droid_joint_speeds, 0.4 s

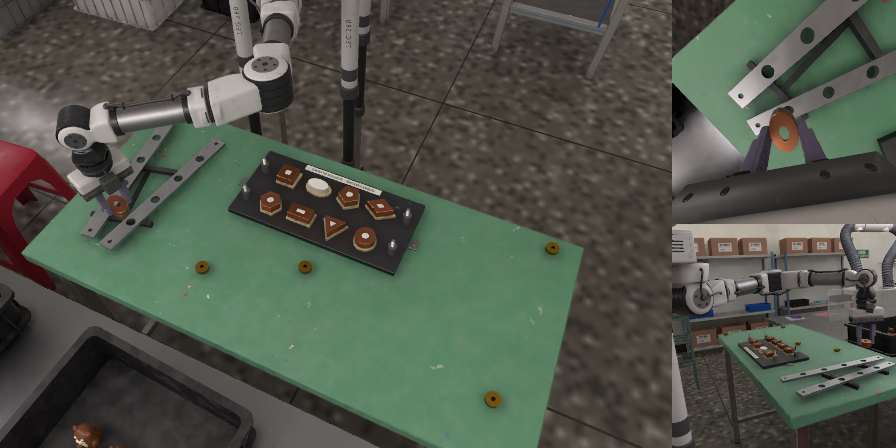R joints -17 95 92 85 -95 -88 56, 768 -243 99, 1 0 -100, -84 55 -1, 36. Torso joints 620. Base. Camera 1381 355 1023, -57 -11 -81, -19 98 0

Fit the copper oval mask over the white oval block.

[-0.67, 0.05, -0.03, 0.72, -0.03, 0.04, -0.24, 1.00, -0.002, 0.000, 0.000, 0.000]
